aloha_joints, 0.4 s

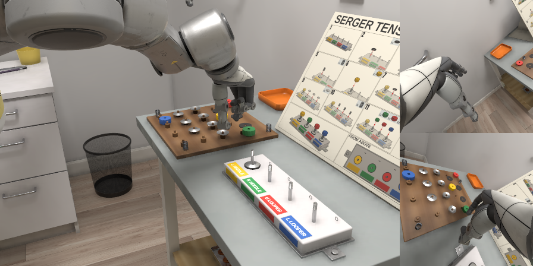R joints 99 70 -103 123 71 -33 38, 620 -150 887, 3 -2 -100, 68 73 1, 19, tips 16 26 122, 17 76 124, 7 47 80, -11 44 71. L joints 62 77 -23 123 79 -98 55, 584 339 1087, 0 0 -100, -100 0 0, 104, tips 9 10 133, 25 -112 135, 6 -113 135, -11 -113 131. Torso joints 571. Base. Camera 381 -900 1222, 20 89 -41, 97 -24 -4
[1.084, 1.346, -0.406, 2.149, 1.370, -1.711, 0.958, 1.00, 0.009, 0.010, 0.133, 0.025, -0.112, 0.135, 0.006, -0.113, 0.135, -0.011, -0.113, 0.131, 1.724, 1.218, -1.801, 2.148, 1.243, -0.583, 0.667, 0.19, 0.016, 0.026, 0.122, 0.017, 0.076, 0.124, 0.007, 0.047, 0.080, -0.011, 0.044, 0.071, 0.571, 0.000, 0.000, 0.000]

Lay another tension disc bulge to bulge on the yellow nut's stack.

[1.082, 1.347, -0.405, 2.151, 1.370, -1.710, 0.959, 1.00, 0.009, 0.010, 0.133, 0.025, -0.112, 0.135, 0.006, -0.113, 0.135, -0.011, -0.113, 0.131, 1.655, 1.101, -1.763, 2.133, 1.079, -0.628, 0.884, 0.19, 0.016, 0.026, 0.122, 0.017, 0.075, 0.123, 0.007, 0.047, 0.080, -0.011, 0.043, 0.071, 0.572, 0.000, 0.000, 0.000]
